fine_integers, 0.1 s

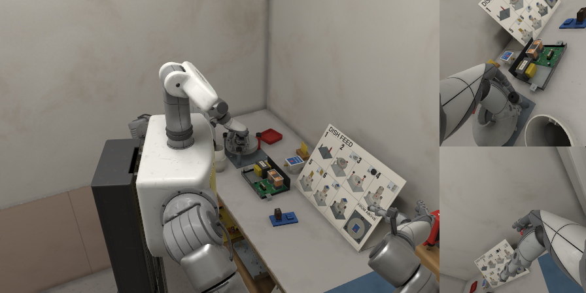R 578 -105 436, -7 97 -24, 99 4 -12, 104, tips 9 -10 133, 25 112 135, 7 113 135, -11 113 131. L 234 695 91, -2 -1 -100, -99 13 2, 19, tips 14 -25 134, 16 -76 135, 7 -46 77, -11 -44 69. Base. Camera 145 -897 1165, 0 83 -55, 100 -3 -4
57810,-10526,43590,-13923,-13237,-9619,10370,876,-996,13308,2490,11224,13492,653,11267,13535,-1139,11307,13135,23410,69504,9066,20550,-23482,-129,1949,1444,-2549,13413,1650,-7621,13531,702,-4615,7742,-1095,-4360,6913,0,0,0

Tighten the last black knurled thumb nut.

57815,-10518,43582,-13919,-13237,-9633,10370,877,-993,13308,2491,11221,13493,655,11266,13535,-1140,11305,13136,23501,69446,9156,25896,-17671,-30,2008,1408,-2539,13412,1648,-7557,13535,701,-4715,7942,-1095,-4375,7036,0,0,3
